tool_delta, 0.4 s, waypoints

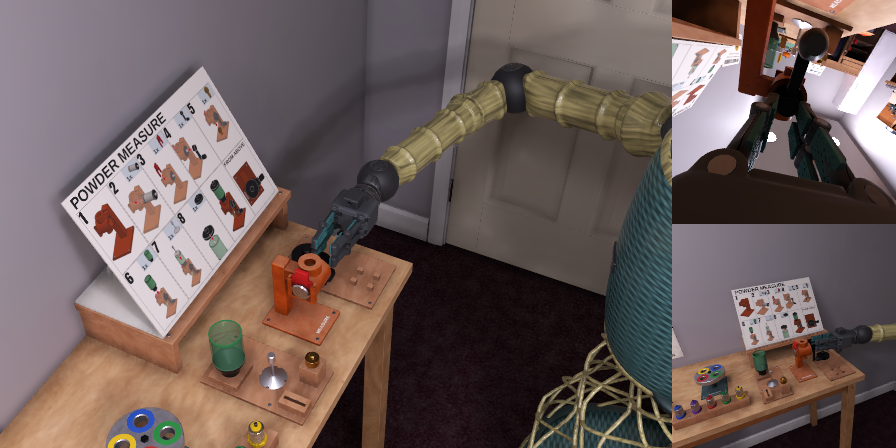R -18 1184 1134, -44 -8 -89, 90 0 -44, 25. Base. Camera 1320, 0 70 71, 100 0 0

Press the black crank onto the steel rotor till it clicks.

R500500509500500500486 B500500500
